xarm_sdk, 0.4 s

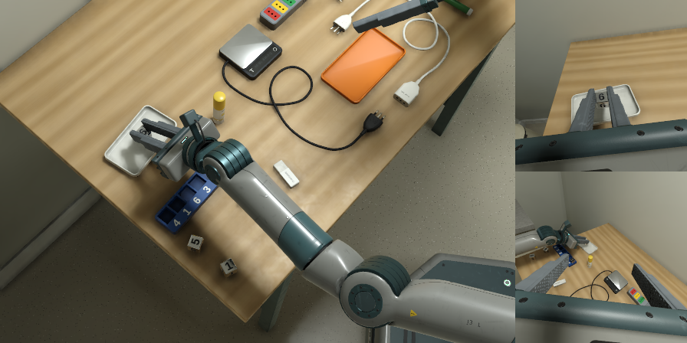R 545 -340 374, 82 14 -56, 18 -98 3, 128. L 912 -182 61, 71 -45 -54, -53 -85 1, 24. Camera 690 512 1409, -1 -43 -90, -99 -11 6
right.set_servo_cartesian([545.2, -339.7, 373.7, 177.4, -55.7, 12.6])
right.set_gripper_position(850)
left.set_servo_cartesian([912.3, -181.6, 60.9, 179.2, -57.0, -31.5])
left.set_gripper_position(157)

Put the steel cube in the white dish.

right.set_servo_cartesian([545.4, -339.6, 373.9, 177.3, -55.8, 12.7])
left.set_servo_cartesian([913.3, -181.2, 59.2, 179.2, -57.0, -31.5])
left.set_gripper_position(0)
